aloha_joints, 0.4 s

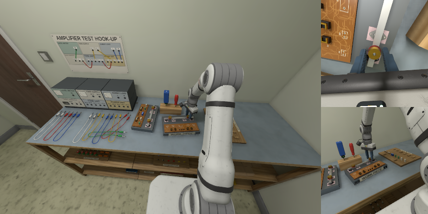R joints 2 37 101 0 42 -120, 608 -19 72, 0 0 -100, 88 47 0, 33. Torso joints 531. Base. Camera 6 157 717, 73 6 -68, 9 -100 0
[0.034, 0.650, 1.762, 0.000, 0.726, -2.092, 0.30, 0.531, 0.000, 0.000, 0.000]

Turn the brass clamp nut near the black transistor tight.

[0.032, 0.651, 1.763, -0.010, 0.724, -2.914, 0.30, 0.531, 0.000, 0.000, 0.000]
